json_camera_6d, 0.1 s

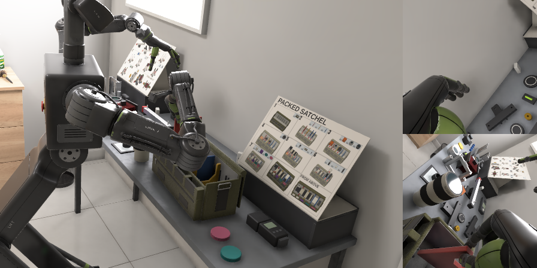R -89 -55 1580, 21 81 55, -45 -42 79, 0, tips 16 37 124, 17 56 126, 6 45 63, -10 43 56, -22 41 51. L -161 -288 1812, 5 91 42, -98 11 -14, 96, tips 15 12 123, 21 -106 124, 4 -106 125, -13 -107 122, -28 -104 102. Base. Camera 814, 12 -92 -38
{"right": {"position": [-0.089, -0.055, 1.580], "rotation": [-0.869, 0.414, -0.271, -0.446, -0.419, 0.791], "gripper": 0.000, "thumb": [0.016, 0.037, 0.124], "index": [0.017, 0.056, 0.126], "middle": [0.006, 0.045, 0.063], "ring": [-0.010, 0.043, 0.056], "little": [-0.022, 0.041, 0.051]}, "left": {"position": [-0.161, -0.288, 1.812], "rotation": [0.174, 0.406, -0.897, -0.984, 0.114, -0.139], "gripper": 0.096, "thumb": [0.015, 0.012, 0.123], "index": [0.021, -0.106, 0.124], "middle": [0.004, -0.106, 0.125], "ring": [-0.013, -0.107, 0.122], "little": [-0.028, -0.104, 0.102]}, "base": [0.000, 0.000, 0.000]}

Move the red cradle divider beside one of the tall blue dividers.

{"right": {"position": [-0.090, -0.048, 1.584], "rotation": [-0.868, 0.415, -0.272, -0.448, -0.416, 0.791], "gripper": 0.000, "thumb": [0.021, 0.067, 0.110], "index": [0.022, 0.024, 0.110], "middle": [0.006, 0.044, 0.063], "ring": [-0.011, 0.042, 0.056], "little": [-0.022, 0.041, 0.051]}, "left": {"position": [-0.161, -0.288, 1.812], "rotation": [0.174, 0.405, -0.897, -0.984, 0.114, -0.139], "gripper": 0.096, "thumb": [0.015, 0.012, 0.123], "index": [0.021, -0.106, 0.124], "middle": [0.004, -0.106, 0.125], "ring": [-0.013, -0.107, 0.122], "little": [-0.028, -0.104, 0.102]}, "base": [0.000, 0.000, 0.000]}
